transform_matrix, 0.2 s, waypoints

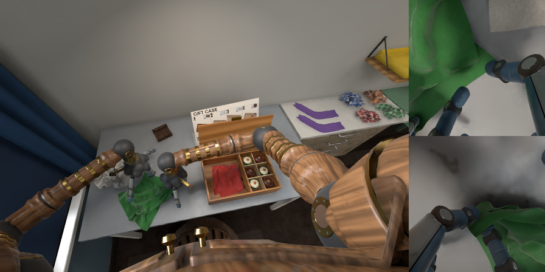R 412 83 44, 0 0 -100, 1 100 0, 0, tips 0 -8 179, 116 0 177, 0 11 179, -116 0 177. L 494 255 67, 0 1 -100, 41 91 1, 39, tips 0 30 179, 146 0 158, 0 -29 179, -145 0 158. Base. Camera 106 -11 935, 55 -11 -83, -19 -98 0
right matrix: -1.000 0.010 -0.003 0.412 0.010 1.000 0.001 0.083 0.003 0.001 -1.000 0.044; gripper: 0.000; thumb: 0.000 -0.008 0.179; index: 0.116 0.000 0.177; middle: 0.000 0.011 0.179; ring: -0.116 0.000 0.177
left matrix: -0.912 0.411 -0.004 0.494 0.411 0.912 0.008 0.255 0.007 0.005 -1.000 0.067; gripper: 0.039; thumb: 0.000 0.030 0.179; index: 0.146 0.000 0.158; middle: 0.000 -0.029 0.179; ring: -0.145 0.000 0.158
base: 0.000 0.000 0.000

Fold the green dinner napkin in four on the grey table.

right matrix: -1.000 0.010 -0.004 0.411 0.010 1.000 0.002 0.083 0.004 0.002 -1.000 0.044; thumb: 0.000 0.008 0.169; middle: 0.000 -0.013 0.164; ring: -0.115 0.000 0.177
left matrix: -0.879 0.478 0.005 0.502 0.478 0.879 0.005 0.243 -0.002 0.007 -1.000 0.043; index: 0.146 0.000 0.157; ring: -0.146 0.000 0.157
base: 0.000 0.001 0.000
